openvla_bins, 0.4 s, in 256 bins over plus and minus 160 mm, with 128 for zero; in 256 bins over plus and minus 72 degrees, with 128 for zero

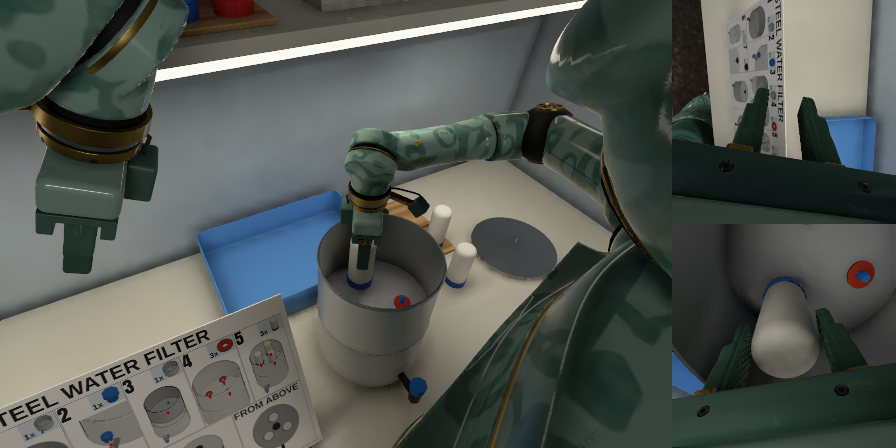R 50 49 740, -3 72 69, -7 69 -72, 57. L -227 18 351, -45 67 59, -26 -73 63, 28. Base. Camera 784, 3 -72 -69

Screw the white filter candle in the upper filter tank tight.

127 132 129 129 81 84 132 128 128 128 128 128 128 65 128 128 128
